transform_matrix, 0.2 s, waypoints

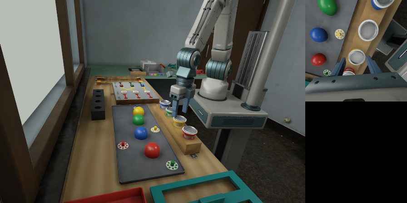R 316 231 113, 0 0 -100, -80 -59 0, 60. Camera 525 828 408, -13 -91 -39, -99 11 8
matrix: 0.595 -0.804 -0.004 0.316 -0.804 -0.595 -0.002 0.231 -0.001 0.004 -1.000 0.113; gripper: 0.060

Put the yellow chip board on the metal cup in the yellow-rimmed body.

matrix: 0.688 -0.725 -0.003 0.343 -0.725 -0.688 -0.003 0.225 0.000 0.004 -1.000 0.119
